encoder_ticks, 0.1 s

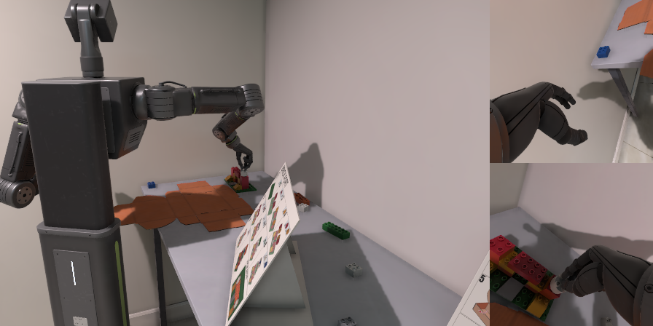R joints 92 56 -121 97 50 -75 120, 529 -387 107, 0 0 -100, 45 -89 0, 1, tips 13 30 105, 20 43 106, 6 44 106, -8 34 56, -18 33 50. L joints -24 14 -6 140 1 -78 14, 341 199 68, 0 0 -100, -100 0 0, 49, tips 13 -8 104, 20 -70 106, 5 -70 105, -8 -34 55, -18 -33 50. Torso joints 758. Base. Camera -1030 -656 570, 95 16 -27, 17 -99 0
3091,2685,671,3149,2617,1196,3408,1,13,30,105,20,43,106,6,44,106,-8,34,56,-18,33,50,1771,2202,1983,3642,2063,1161,2212,49,13,-8,104,20,-70,106,5,-70,105,-8,-34,55,-18,-33,50,758,0,0,2048

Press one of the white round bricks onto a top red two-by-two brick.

3084,2681,671,3145,2613,1201,3413,0,13,35,105,20,42,106,6,42,105,-8,34,56,-17,33,50,1771,2202,1983,3642,2063,1161,2212,49,13,-9,104,20,-70,106,6,-70,105,-9,-34,55,-18,-33,50,758,0,0,2048
